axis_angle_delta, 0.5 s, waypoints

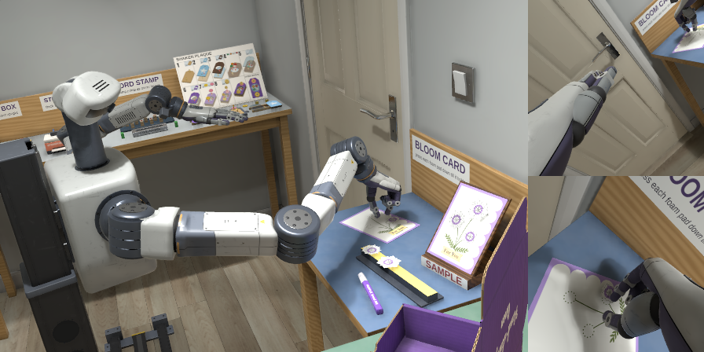R 730 -189 38, -5 1 -100, 99 -10 -5, 7, tips 15 31 124, 16 62 126, 6 44 74, -10 40 66, -22 39 60. L 477 301 194, 31 -14 -94, -85 40 -34, 29, tips 55 -104 74, 27 -143 97, 4 -153 102, -17 -145 97, -40 -123 85. Base. Camera -103 -1329 757, 37 85 -38, 88 -45 -13

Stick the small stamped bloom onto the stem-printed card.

right position: 0.1 -0.1 -0.2; rotation: 0.17 0.98 -0.04 0.7; thumb: 0.0 0.0 0.0; index: 0.0 0.0 0.0; middle: 0.0 0.0 -0.1; ring: 0.0 0.0 -0.1; little: 0.0 0.0 0.0
left position: 0.0 0.0 0.0; thumb: 0.0 0.0 0.0; index: 0.0 0.0 0.1; middle: 0.0 0.0 0.0; ring: -0.1 0.0 0.0; little: 0.0 0.0 0.0
base: 0.0 0.0 0.0
